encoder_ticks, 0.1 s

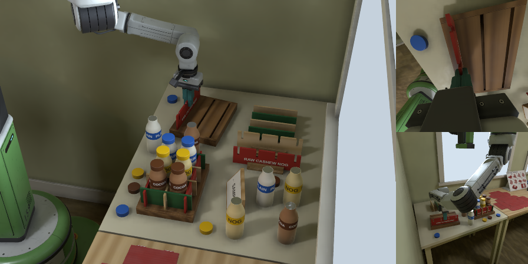R joints -108 64 112 106 -58 -78 -76, 573 255 875, 0 0 -100, 94 -35 0, 5. Torso joints 562. Base. Camera 627 -1356 2029, -1 78 -63, 100 1 0
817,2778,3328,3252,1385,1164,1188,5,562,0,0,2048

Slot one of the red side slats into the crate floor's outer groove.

817,2777,3328,3251,1385,1164,1189,16,562,0,0,2048
